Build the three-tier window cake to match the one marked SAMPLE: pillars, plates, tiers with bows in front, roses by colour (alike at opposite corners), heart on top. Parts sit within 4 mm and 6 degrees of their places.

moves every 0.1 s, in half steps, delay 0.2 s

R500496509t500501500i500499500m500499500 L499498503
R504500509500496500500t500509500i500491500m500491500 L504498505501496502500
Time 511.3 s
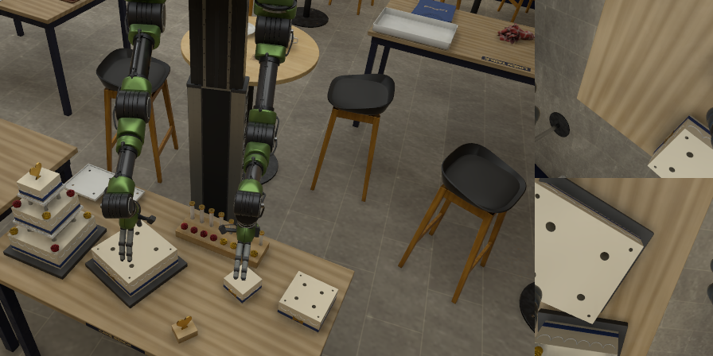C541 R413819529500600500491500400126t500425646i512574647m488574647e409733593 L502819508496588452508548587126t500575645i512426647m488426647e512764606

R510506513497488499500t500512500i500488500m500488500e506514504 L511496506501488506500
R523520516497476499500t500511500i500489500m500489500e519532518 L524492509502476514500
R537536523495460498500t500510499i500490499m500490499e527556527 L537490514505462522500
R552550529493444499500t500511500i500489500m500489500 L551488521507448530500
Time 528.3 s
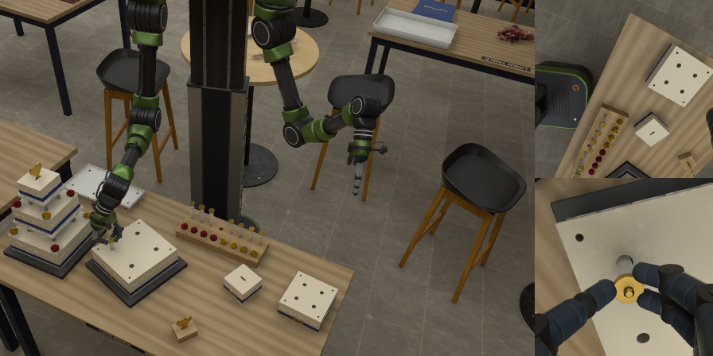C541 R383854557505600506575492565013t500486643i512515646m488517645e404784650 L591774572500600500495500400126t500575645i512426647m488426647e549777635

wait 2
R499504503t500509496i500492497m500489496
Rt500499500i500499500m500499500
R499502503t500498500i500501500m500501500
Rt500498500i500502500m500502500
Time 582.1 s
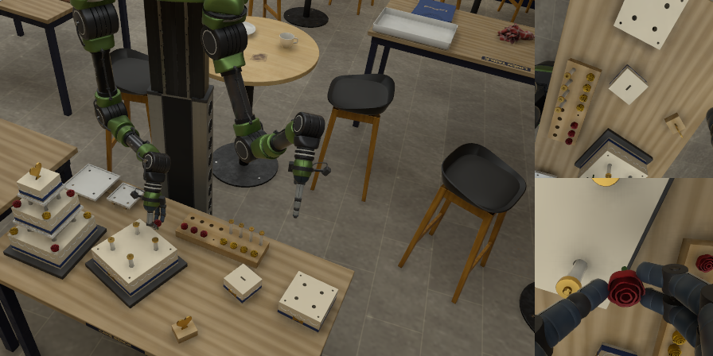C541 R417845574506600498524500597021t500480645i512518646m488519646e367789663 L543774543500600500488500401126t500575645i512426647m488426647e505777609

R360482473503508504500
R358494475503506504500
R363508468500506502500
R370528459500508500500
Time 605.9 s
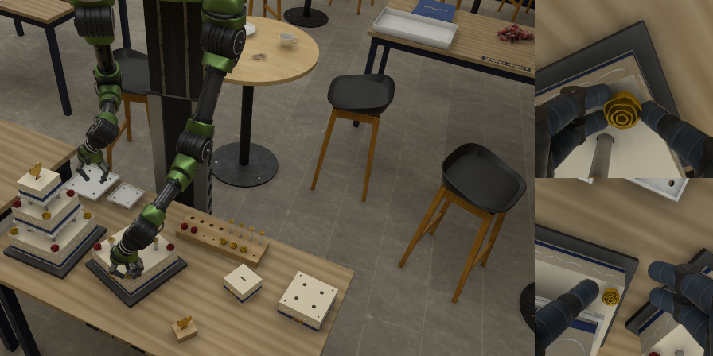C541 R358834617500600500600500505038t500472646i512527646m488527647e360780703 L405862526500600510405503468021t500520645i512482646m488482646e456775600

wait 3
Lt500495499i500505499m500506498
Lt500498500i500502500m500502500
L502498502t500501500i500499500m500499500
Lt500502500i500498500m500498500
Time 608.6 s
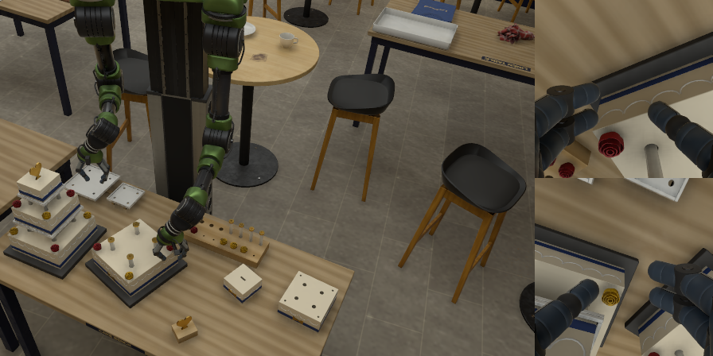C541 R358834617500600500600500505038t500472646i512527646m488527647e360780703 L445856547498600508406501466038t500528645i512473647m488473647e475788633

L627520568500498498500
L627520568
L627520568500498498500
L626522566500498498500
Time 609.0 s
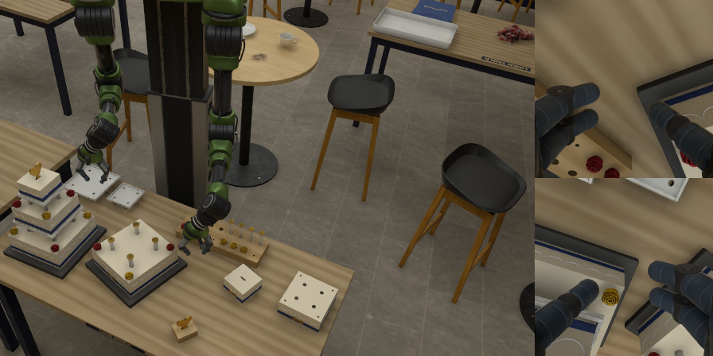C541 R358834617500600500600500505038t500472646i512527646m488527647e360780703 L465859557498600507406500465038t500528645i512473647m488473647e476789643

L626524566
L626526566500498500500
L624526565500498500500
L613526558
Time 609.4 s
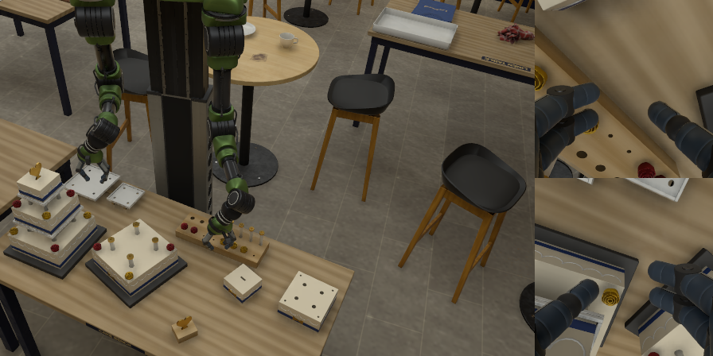C541 R358834617500600500600500505038t500472646i512527646m488527647e360780703 L485863567497600507407500464038t500528645i512473647m488473647e475789649

L596528551500498498500
L567530536
L540530522
L518522509
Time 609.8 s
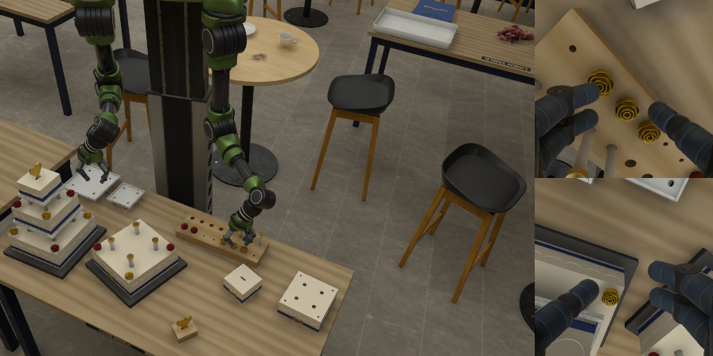C541 R358834617500600500600500505038t500472646i512527646m488527647e360780703 L501867575497600506407499463038t500528645i512473647m488473647e474789648

L507512503
hold
hold
L500500502
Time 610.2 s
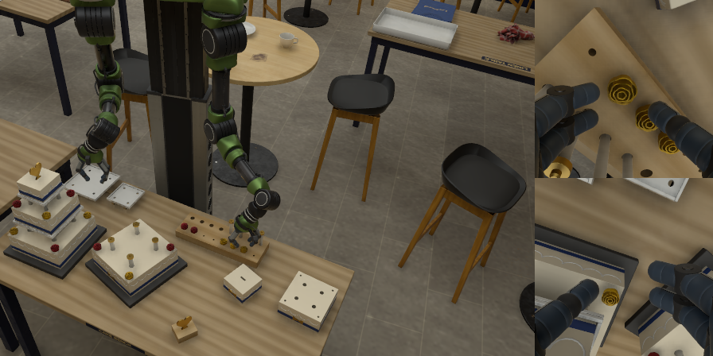C541 R358834617500600500600500505038t500472646i512527646m488527647e360780703 L504870576498600506407500463038t500528645i512473647m488473647e475789647

hold
L500502502
L500508502
L500518502
L500532500
L498542500
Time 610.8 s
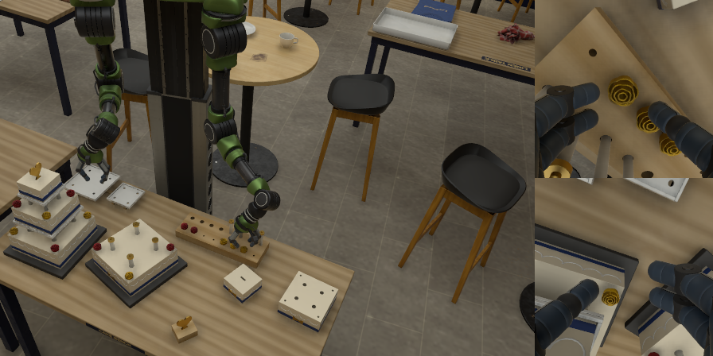C541 R358834617500600500600500505038t500472646i512527646m488527647e360780703 L504871577498600506407500463038t500528645i512473647m488473647e475789647

L498540500
L498532502
L500520502
hold
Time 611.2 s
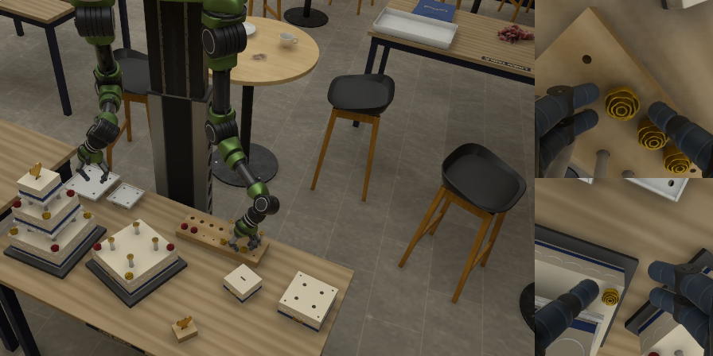C541 R358834617500600500600500505038t500472646i512527646m488527647e360780703 L503878577497600507407500463038t500528645i512473647m488473647e476789645

hold
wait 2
Lt500492500i500508500m500509500
Lt500498500i500502500m500502500
Lt500495499i500504499m500505499
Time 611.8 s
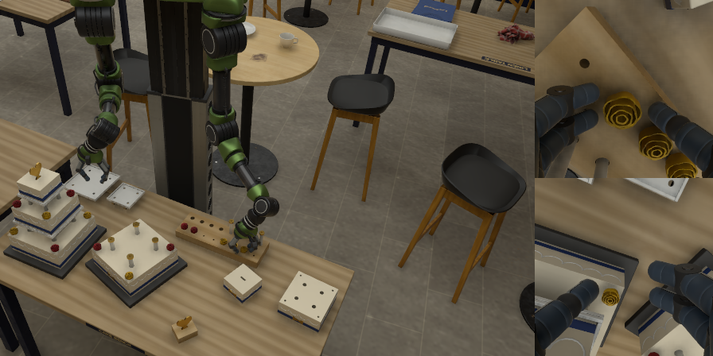C541 R358834617500600500600500505038t500472646i512527646m488527647e360780703 L504879577498600506407500463038t500527645i512473647m488473647e476789644

Lt500495500i500505500m500506500
Lt500496500m500505500
L500498500t500496500m500505500
Lt500499499i500500499m500502499
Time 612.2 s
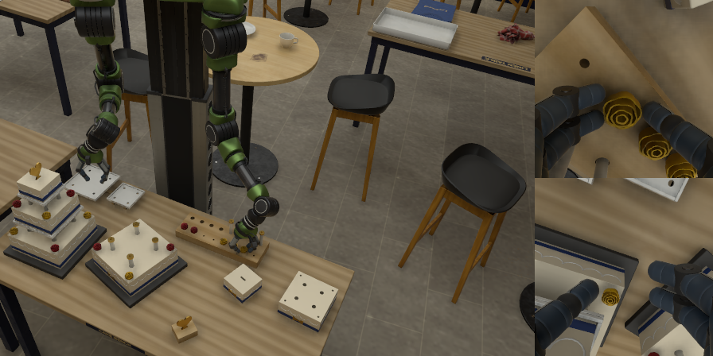C541 R358834617500600500600500505038t500472646i512527646m488527647e360780703 L504879577498600506407500463025t500521645i512479646m488480647e476789644

Lt500495499i500502499m500504499
Lt500492497i500505498m500506498
hold
L500494502t500492497i500506498m500508497
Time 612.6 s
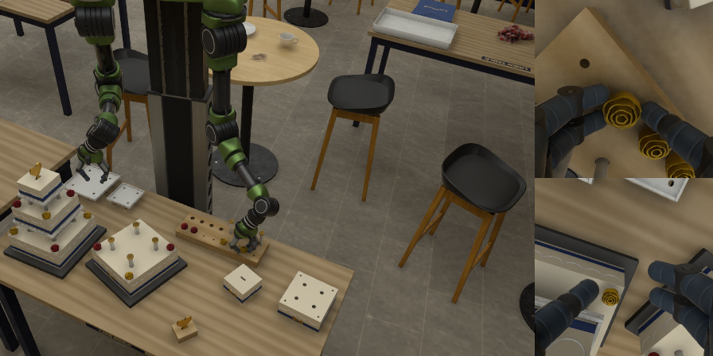C541 R358834617500600500600500505038t500472646i512527646m488527647e360780703 L504879577498600507407500463023t500520645i512480646m488480647e476789644

L500482502t500493498
L500466500
L500452500
L503442495500494502500
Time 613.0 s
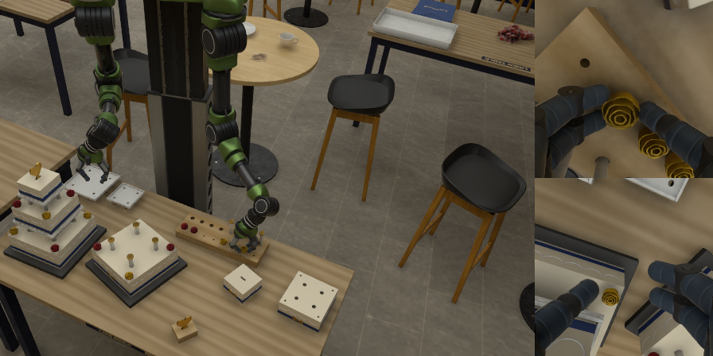C541 R358834617500600500600500505038t500472646i512527646m488527647e360780703 L504878577498600507407500463022t500519645i512481646m488481646e476789645

L511436490500482500500
L518434489500468500500
L523434492498458500500
L526436498498452500500
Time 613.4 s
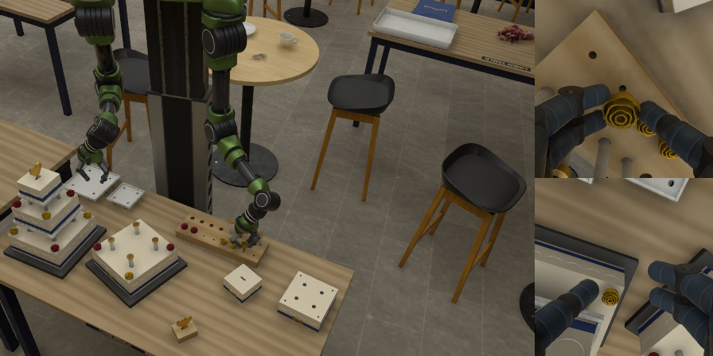C541 R358834617500600500600500505038t500472646i512527646m488527647e360780703 L504869575497600506409500459022t500519645i512481646m488481646e474789647

L525440502498448500500
L525442506500448500500
L526444508500448498500
L526444510500448498500
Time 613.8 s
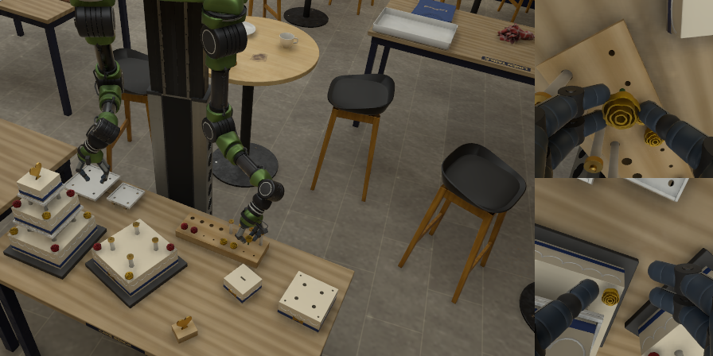C541 R358834617500600500600500505038t500472646i512527646m488527647e360780703 L508859575495600505423499437022t500519645i512481646m488481646e472789651

L526444510500448498500
L526446508500450500500
L522450509500454500500
L519460507500462500500
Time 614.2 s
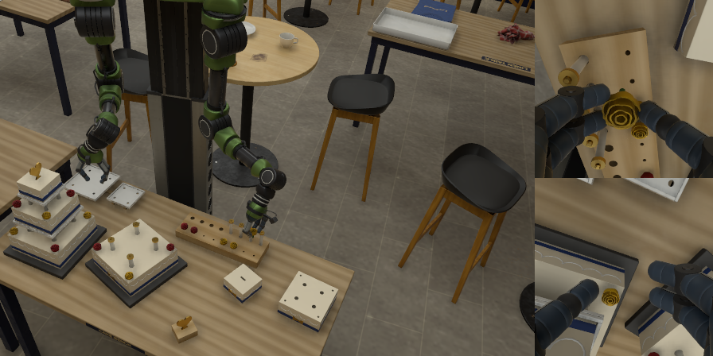C541 R358834617500600500600500505038t500472646i512527646m488527647e360780703 L513850576495600503444500417022t500519645i512481646m488481646e468788654

L515470506500472500500
L509480505500482500500
hold
hold
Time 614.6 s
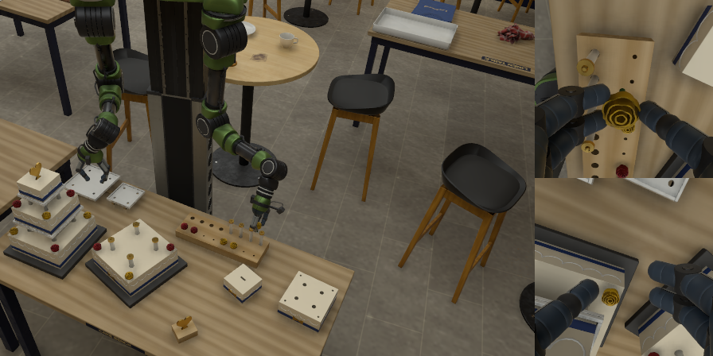C541 R358834617500600500600500505038t500472646i512527646m488527647e360780703 L516844577494600502462500408022t500519645i512481646m488481646e467788655

hold
hold
B499500498
B497499492
B494497482
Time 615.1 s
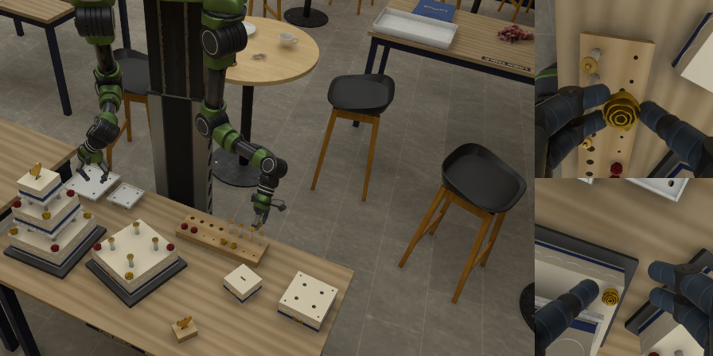C541 R358834617500600500600500505038t500472646i512527646m488527647e360780703 L516843577494600502464500407022t500519645i512481646m488481646e466788655

L500498502 B491495472
B488494463
B485494454
B483493446
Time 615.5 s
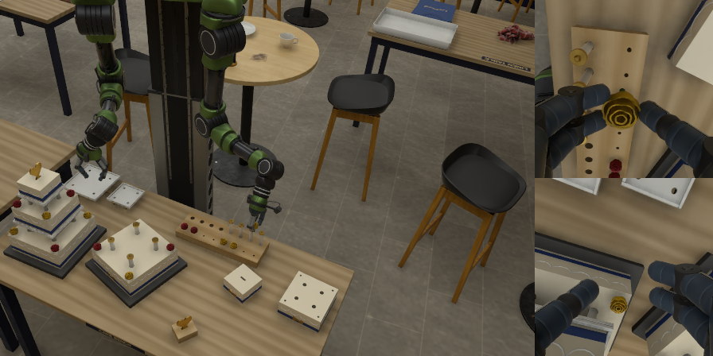C541 R354834624500600500600500499038t500472646i512527646m488527647e361780712 L509843574494600502458500409022t500519645i512481646m488481646e464788656

B480491439
B478490433
B476490427
B475490422
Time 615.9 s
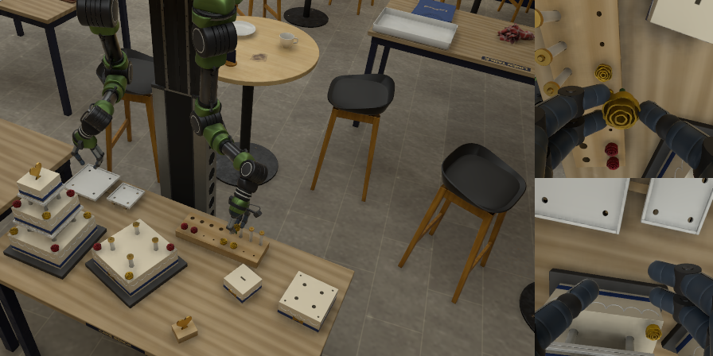C541 R345834645500600500599500483038t500472646i512527646m488527647e367780731 L490843570495600503444500417022t500519645i512481646m488481646e458788658

B473489419
B473489418
B472489417
B473489417
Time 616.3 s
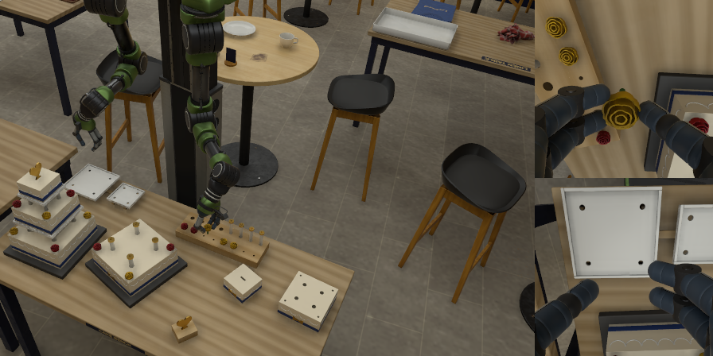C541 R338834675500600500592500461038t500472646i512527646m488527647e380780754 L462843570496600504427500432022t500519645i512481646m488481646e452788662

B473489418
B474489420
B475490424
B477490429
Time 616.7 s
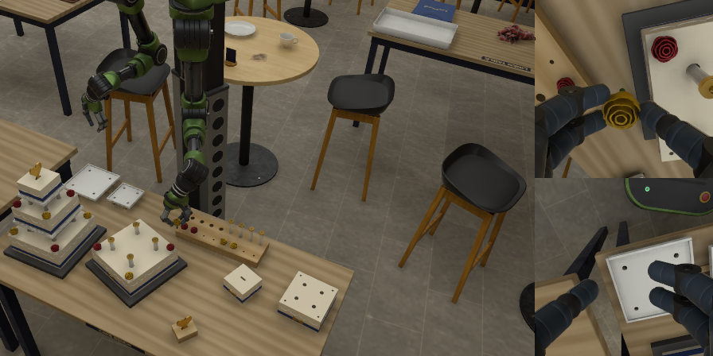C541 R339834709500600500580500440038t500472646i512527646m488527647e399780775 L434843576497600505412500452022t500519645i512481646m488481646e446788668

B479491435
B481492442
B483493450
B486494458
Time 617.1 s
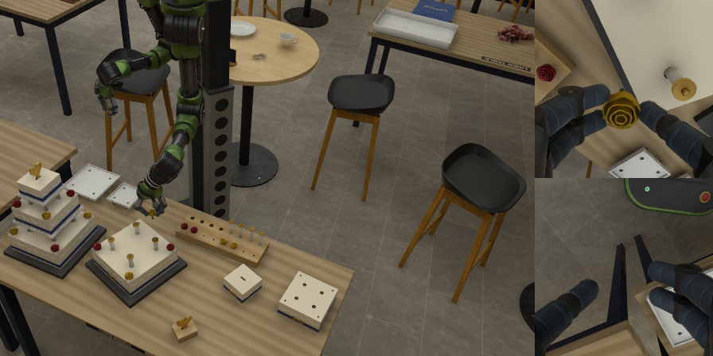C541 R346834736500600499566500425038t500472646i512527646m488527647e417780788 L412843587498600506404500471022t500519645i512481646m488481646e443788674

B489495466
B493496475
B496498486
hold
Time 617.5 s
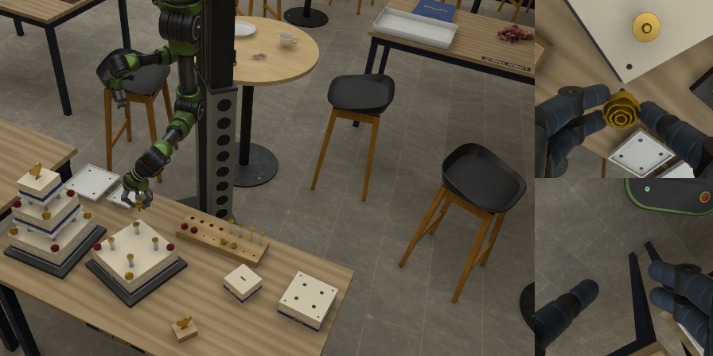C541 R353834750500600499557500418038t500472646i512527646m488527647e428780793 L401843595499600506402500482022t500519645i512481646m488481646e442788678

hold
hold
hold
hold
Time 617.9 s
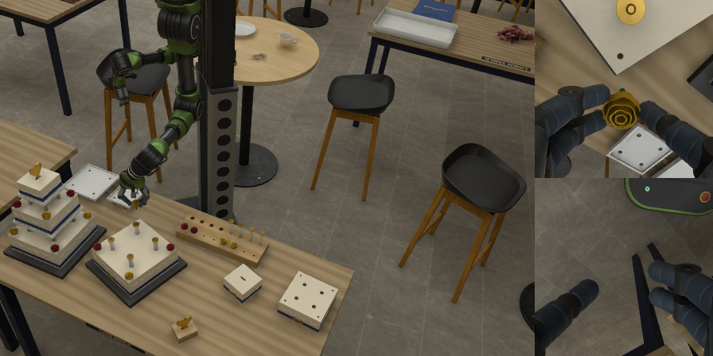C541 R354834752500600500555500417038t500472646i512527646m488527647e429780794 L399843596499600506401500484022t500519645i512481646m488481646e442788678

L503508497500502500500
L505522491500506500500
L509542482503510499500
L511556476503512499500
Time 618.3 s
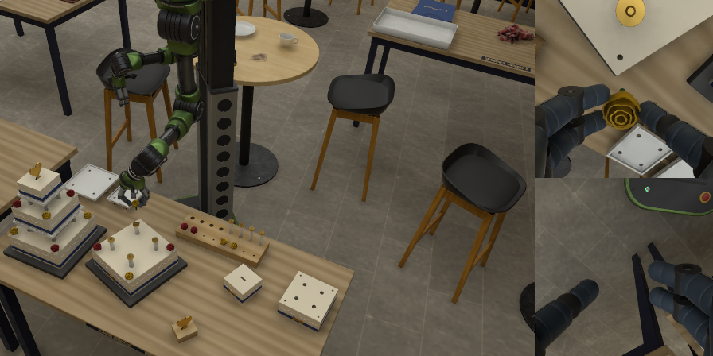C541 R354834752500600500555500417038t500472646i512527646m488527647e429780794 L400844595499600506401500484022t500519645i512481646m488481646e441788677

L510558480
L507550488
L504532495
L503516499500500500500
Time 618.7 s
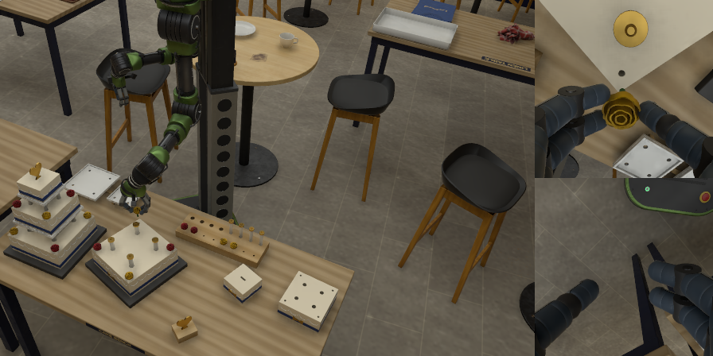C541 R354834752500600500555500417038t500472646i512527646m488527647e429780794 L401852592500600508401500489022t500519645i512481646m488481646e440789673

L502504501
hold
hold
L500504500
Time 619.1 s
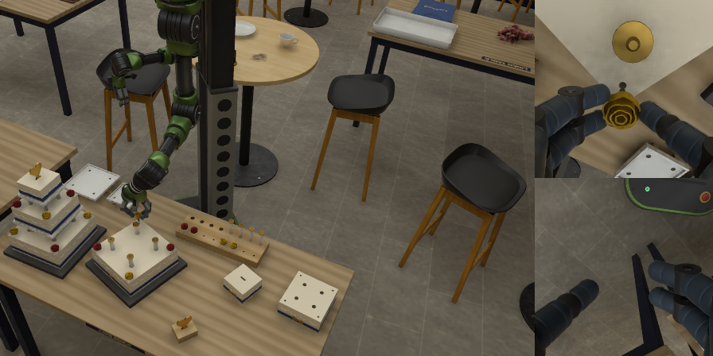C541 R354834752500600500555500417038t500472646i512527646m488527647e429780794 L401855592500600508401500490022t500519645i512481646m488481646e440789672

L500510500
L500516500
L502518501
L502518501i500505500
L501520503
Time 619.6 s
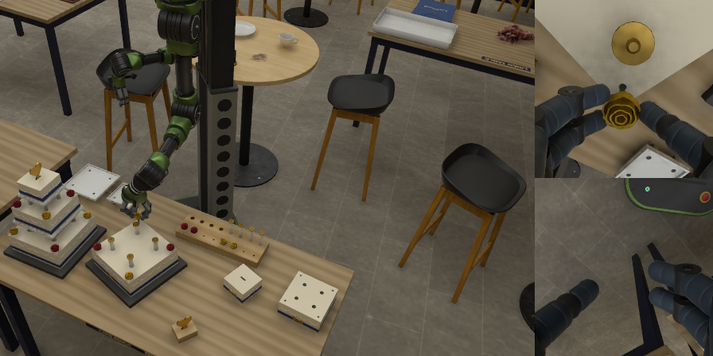C541 R354834752500600500555500417038t500472646i512527646m488527647e429780794 L401857592500600508401501490022t500519645i512481646m488481646e439789672

L499522502
L499524502
L500524500
L500520500
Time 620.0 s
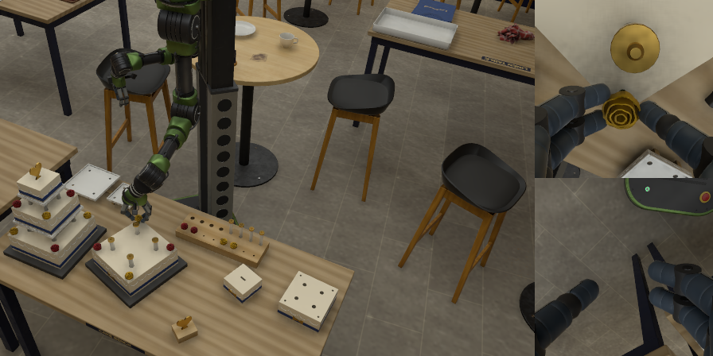C541 R354834752500600500555500417038t500472646i512527646m488527647e429780794 L401860592500600508401501490022t500519645i512481647m488481646e439789671

hold
hold
hold
hold
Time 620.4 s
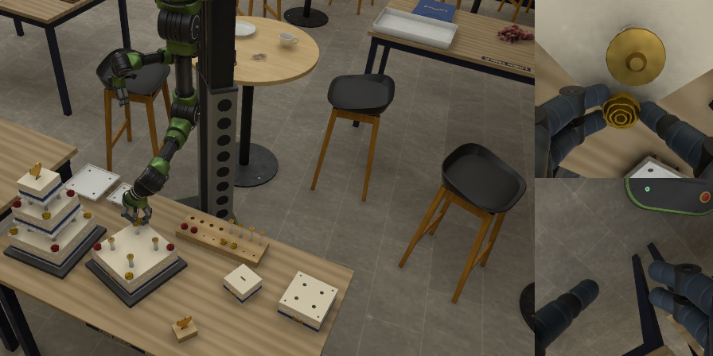C541 R354834752500600500555500417038t500472646i512527646m488527647e429780794 L401863592500600508401501490021t500519645i512481647m488481646e439789671

Lt500496499i500502499m500504499
Lt500499500i500501500m500501500
Lt500502500i500498500m500498500
Lt500503500i500497500m500497500
L502500501t500504500i500495500m500496500
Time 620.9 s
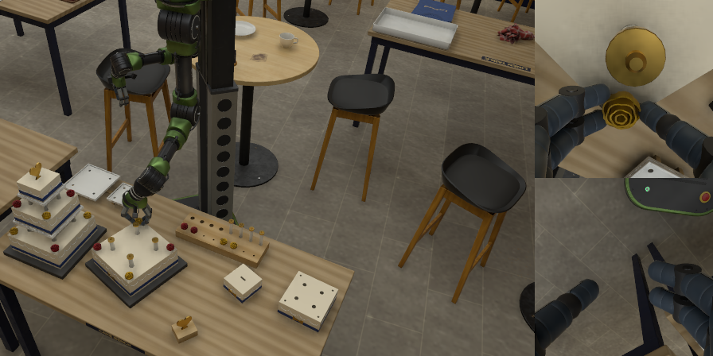C541 R354834752500600500555500417038t500472646i512527646m488527647e429780794 L401863592500600508401501490023t500520645i512481647m488480647e439789671

Lt500506500i500491500m500494500
Li500491500
Li500492500
R501500498t500496500i500504500m500504500 L500496500t500504500i500493500m500496500
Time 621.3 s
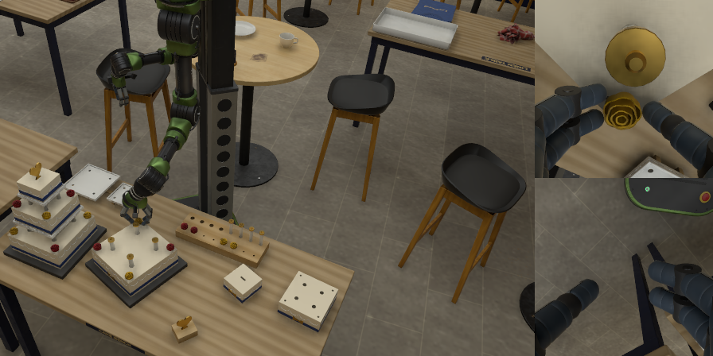C541 R354834752500600500555500417038t500472646i512527646m488527647e429780794 L401863592500600508401501490033t500526645i512476646m488475647e439789671

R500506489500496500500t500488500i500513500m500513500 L500486500t500512500i500485500m500489500
R497514475500492500500t500480500i500521500m500521500 L499476502t500519500i500480499m500481500
R494528450497484501500t500475500i500526500m500525500 L495468507500502500500t500525500i500478500m500475500
R490542427497478501500t500473500i500527500m500527500 L490466515t500526500i500477500m500473500
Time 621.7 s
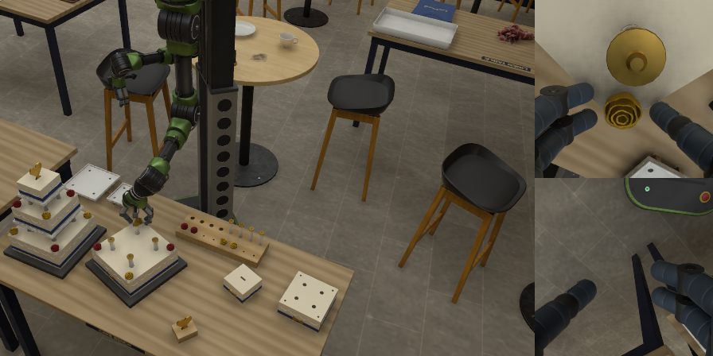C541 R354835751500600500556500417053t500464646i512534646m488534647e427780794 L401862592500600508401500490052t500534645i512463647m488468647e439789671

R488556403497470501500t500473499i500526500m500523500 L472478532501506498500t500527500i500476500m500477500
R484566387497464503500m500516500 L454492553498510499500t500520500i500481500m500481500
R484570376495460502500i500509499m500511499 L429506571498514499500m500487499
R483574371495460502500m500505499 L414514584497518501500
